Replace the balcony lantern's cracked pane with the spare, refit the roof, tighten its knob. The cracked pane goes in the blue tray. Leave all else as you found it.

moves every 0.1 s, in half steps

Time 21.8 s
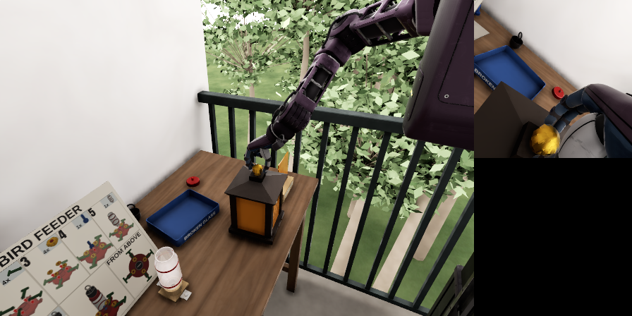C532 R510613418500600499421501562034t512516605i519562605m505563606r492534555l482533550e569527439

R497500497501614499500e430528464
R497500494501610499500e393484455
R497498497503594500500e386456454
R496496501504572502500e409456459
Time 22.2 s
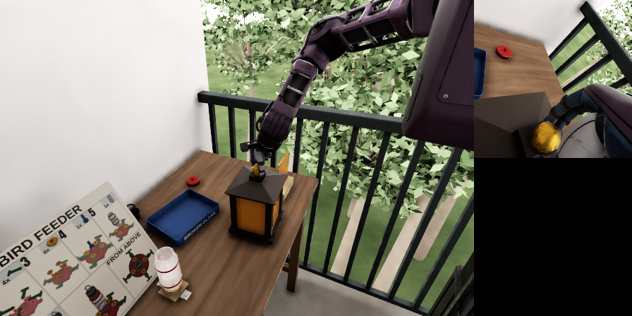C532 R510614418501600499483501599034t512516605i520562605m505563606r492534555l482533550e551527431

R496496501504542502500
hold
R500498500
hold
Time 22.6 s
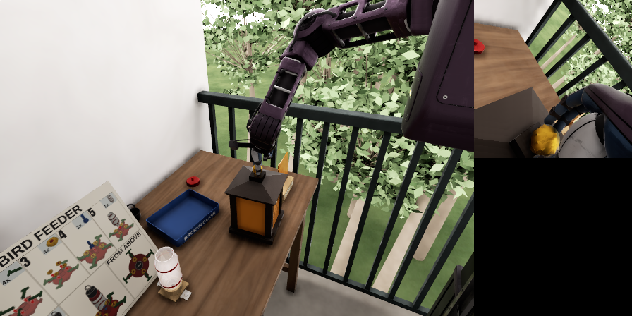C532 R510613418500600500502500600034t512516605i520562605m505563606r492534555l482533550e546524428

hold
hold
hold
R499500496
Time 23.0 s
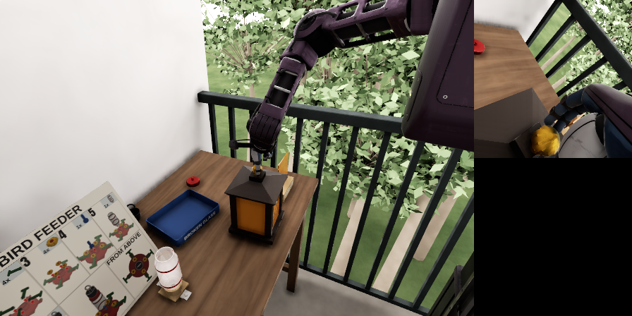C532 R510613418500600501501499600034t512516605i520562605m505563606r492534555l482533550e546524428

hold
R499500496
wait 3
R501500499499498499500t500505500i500495500m501494500
R501500499499494499500
R501500499500488500500t500505500i500495500m500494500
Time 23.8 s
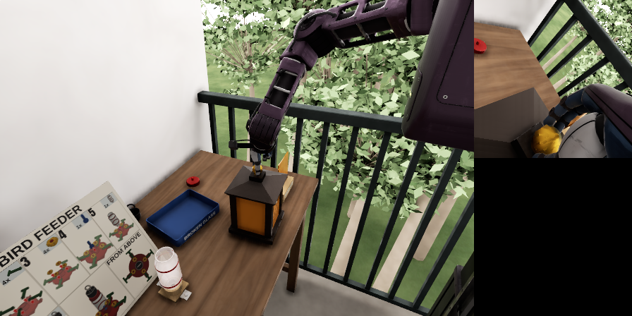C532 R510614418501600500500500600027t513519605i520559605m506559606r492534555l482533550e546524428

R503500497500482500500t500505500i500499500m500499500
R500498497500466500500t500504499i500498499m500497499
R500498497500446500500t501512496i499494498m500493497r500500498l501500498
R500500497499420501500t501519494i499490497m500489496e548492534
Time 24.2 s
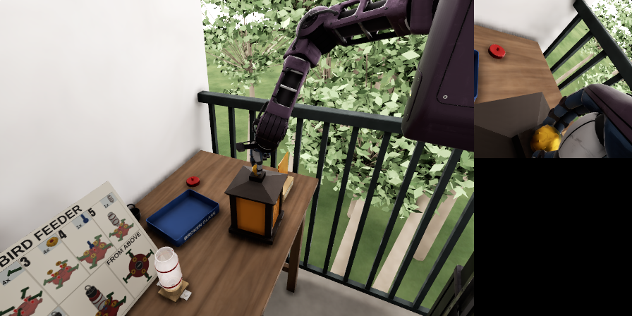C532 R510614418501600500477500597024t513521604i520558605m505558606r492534555l482533550e548523430

R500500497499398501500t501520494i499490498r500500497e586508548
R500498497499388501500l501500498e610516550
R500498497500386500500i499491498r500500498e613514542
R500498497501384501500m499490496r500500498l500500498
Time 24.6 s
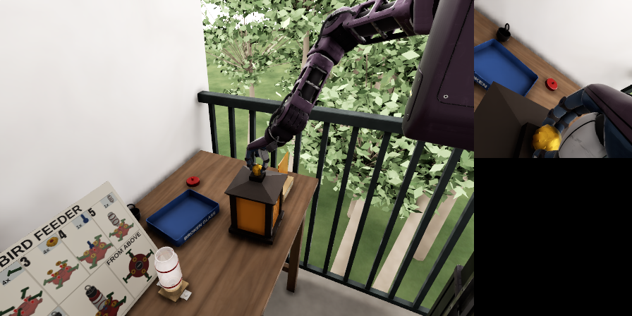C532 R510614418501600499417501556022t513522604i520557605m506557605r492534552l483533547e567524439

R499498499500384503500r500500498l500500498
R499498499499384501500
R499498499499386501500r500500498l500500498
R497498497500384500500
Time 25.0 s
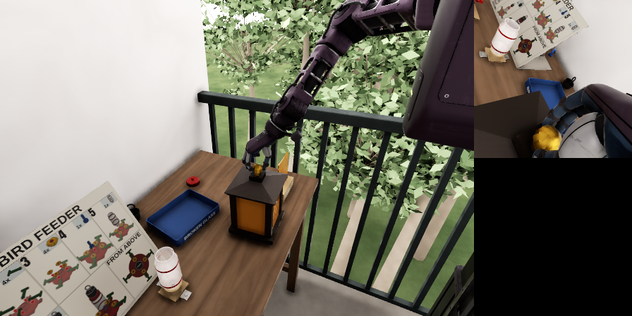C532 R510614418500600500403500478022t513522604i520556605m504556605r492534550l482533545e570518441

R497498497500384500500e448488486
R496496496500384500500t500520494r500501498l500501499e457512483
R496498496499386499500e465536478
R497498497500384497500e459550470
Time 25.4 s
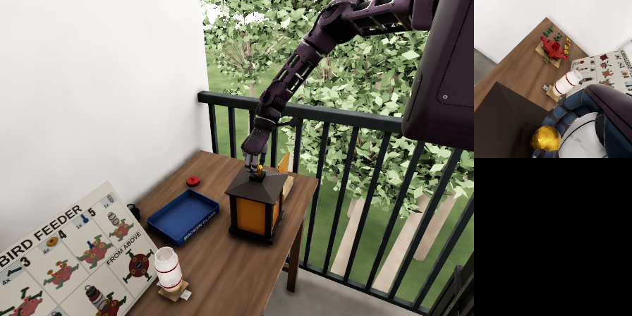C532 R510614418499600500449500414022t514521604i520556605m504556605r492534548l482534544e562520438

R499498496501384499500
R499498496500386500500
R499498496500384500500
R497498494500386500500
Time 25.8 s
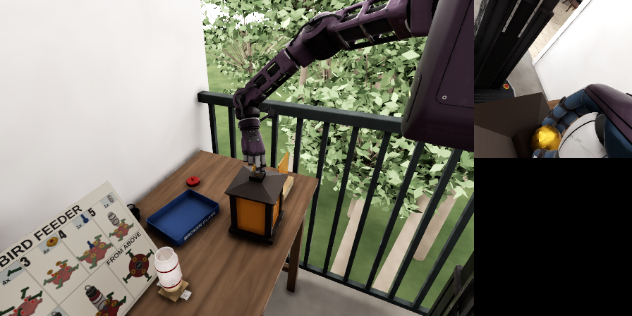C532 R510614418500600500528500404022t513522604i520557605m504556605r492535548l482534544e549527429

R497498494500386500500
R499498493500386500500e434496441
R500498494500384500500t499519494r499501499l500501499
R500498494501382499500
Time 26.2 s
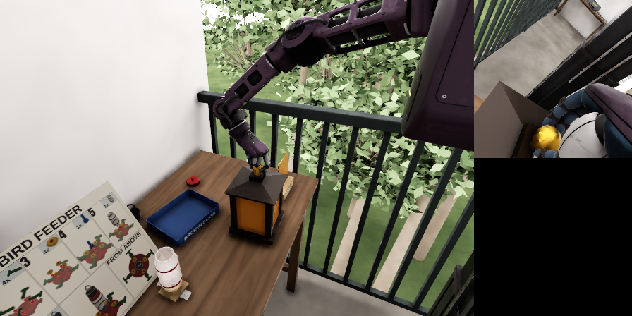C532 R510614418500600499588500453022t513522604i520557605m504556605r492535547l482534543e536527418

R500498494501382499500e463468469
R500498494500384500500e477468484
R502498496500384500500
R502498496500384500500e497476506
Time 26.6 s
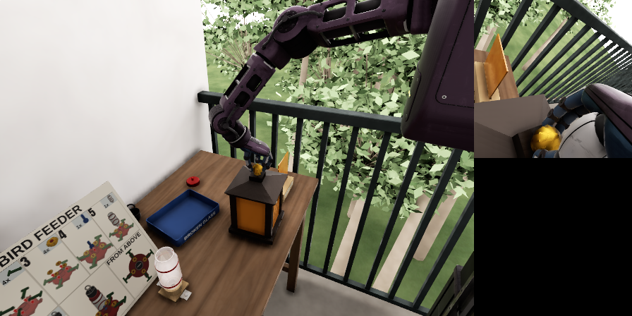C532 R510614418500600500595500533022t512522604i520556605m504556605r491535547l482535543e531521414

R502498496500386500500e507480516
R502498496499386501500e515484525
R503498497499386501500e519480526
R503498497499386501500e527486532
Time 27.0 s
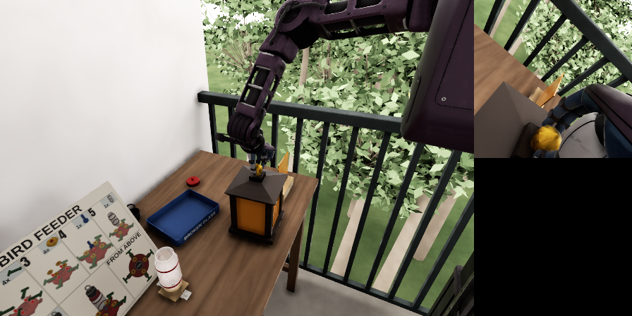C532 R510613418500600500542500591022t512522604i520556605m504556605r491535547l482535543e533516418

R503498497500384500500e540492542
R503498497499384501500e558500556
R503498497499388501500e577508565
R503498497499406501500e579514558
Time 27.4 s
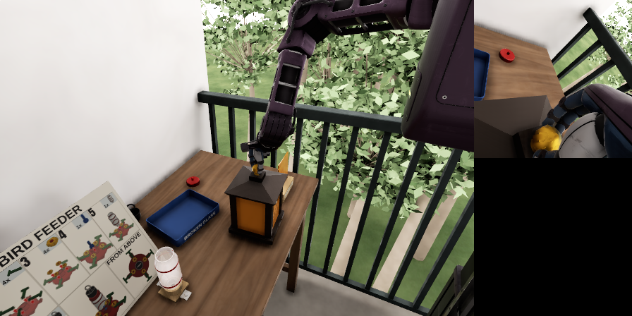C532 R510613418501600500463501593022t512522604i520556605m504557605r491535547l482535543e544516428

R501498499501430501500e569514545
R501498499500462500500
Ri498490497m501491497r500501500
R500498497499500501500
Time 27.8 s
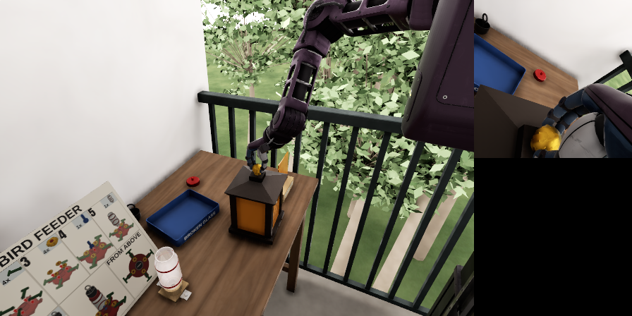C532 R510613418501600500435500576022t512522604i520556605m505557605r491536547l482535543e552518434

hold
hold
R501498499500502500500t500510498i499495499m500495499e510506505
R501498499500506500500t501500500i500499500m499500500e513512505
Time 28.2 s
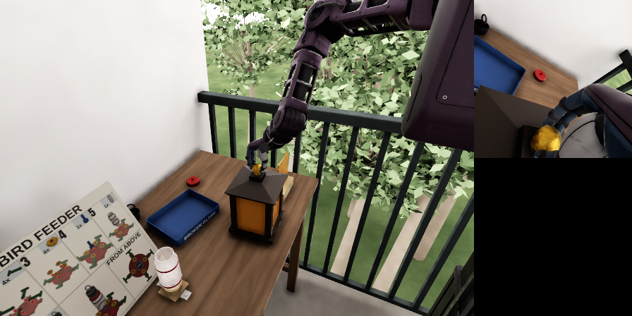C532 R510613418500600500436500576023t512521604i520556605m505557605r491536547l482535543e553518434

R501498499500514500500t500498500i500502500m500502500e514518503
R501498499500528500500t500496500i500504500m500504500
R502500496500548500500t500496500i500505500m500504500
R500500494500570500500e467516476
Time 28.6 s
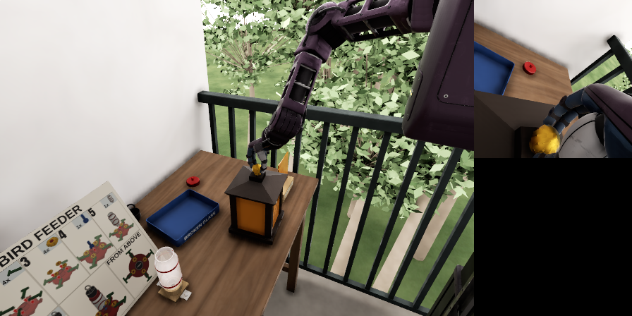C532 R510613418500600500451500587030t512518605i520560605m505561606r491536547l482535543e553522433

R500500497500590500500i500502500r500498502l500499503e446508463
R500498497501606499500r500499502e427488451
R499498496501610499500t501500500r500498506l501498505e423478444
R499498496501614499500r500500504e430476442
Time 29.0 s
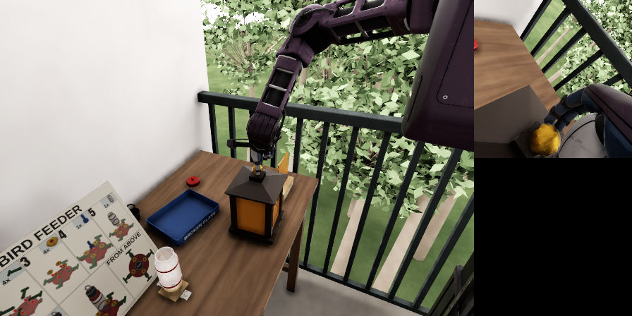C532 R510614418500600499518500598033t512516605i520562605m505562606r491535550l482534546e541521425

R499498499501616499500r500500503l500500503e449488452
R499496499500616500500r500500502l500500501e469506466
R500498497500614500500l500500501
R500498497500612500500r500500502l501500501e496524487
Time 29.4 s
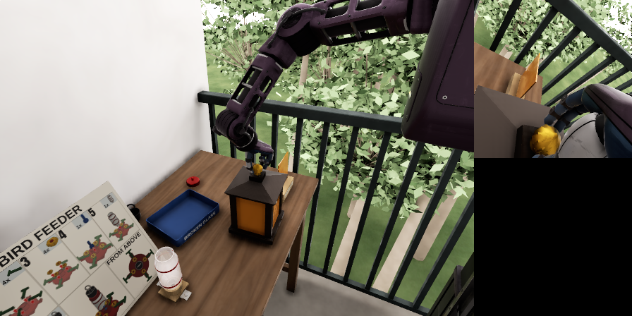C532 R510613418500600500583500555033t513516605i520562605m505562606r491534553l482533549e534522418

R503500497501614499500e496518487
R500498497500612500500l500500501e495512491
R500498494500612500500l500500501
R499498496500612500500r500499501
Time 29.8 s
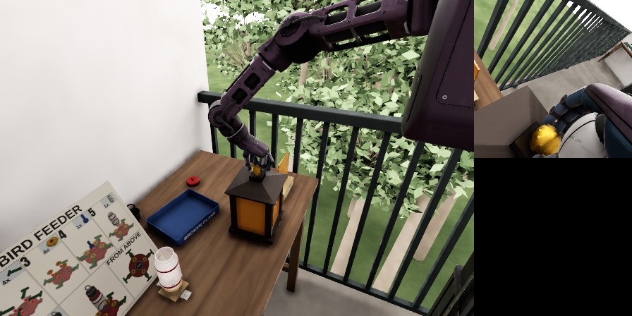C532 R509613418500600500598500479033t513516605i520562605m505562606r491535555l482533550e534525416

R503500497500614500500
R501500499500614500500
R501498499500614500500
R502498496500612500500
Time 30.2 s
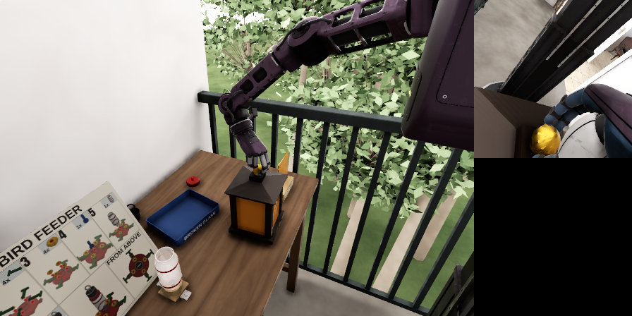C532 R510613418501600500552500415033t513516605i520562605m505562606r491534555l482533550e543528424

R502498496501612501500
R500498497500612503500
R500498497500612503500
R502498496499612501500
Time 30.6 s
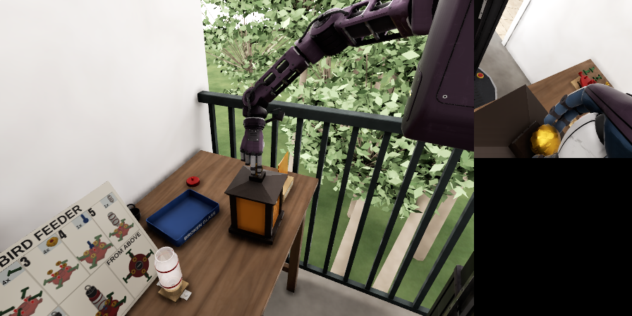C532 R509614418501600500476500403033t513516605i520562605m505562606r491534555l482533550e559524436

R502498496500612500500
R500498494501612501500
R499496493501614501500
R500496494500612503500
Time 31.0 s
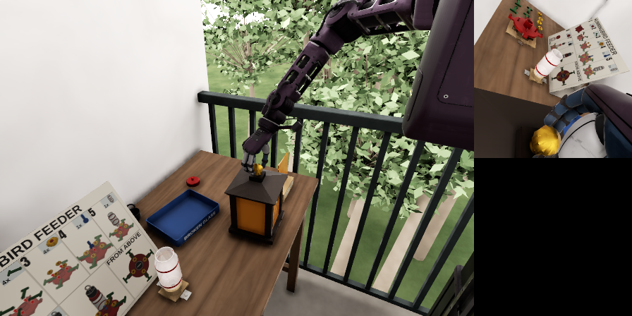C532 R509613418501600500414500449033t513516605i520562605m505562606r491534555l482533550e567517440

R499498499500614503500e501492501
R500500500501612501500e524532502
R503500500501612499500e537566498
R506500500501612499500
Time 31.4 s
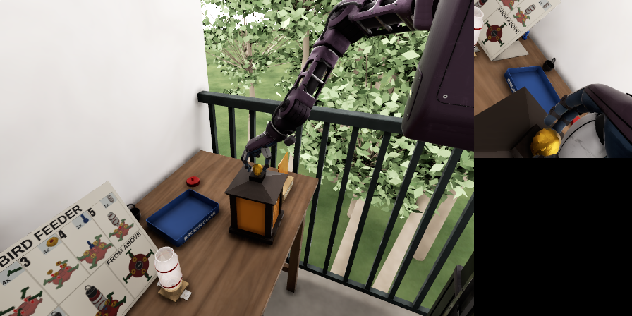C532 R509613418499600499403500526034t513516605i520562605m505562606r491534555l482533550e570521440

R504500502501614499500
R499500499501614499500e459550470
R496500496501614499500e432530462
R497500494501610499500e393484455
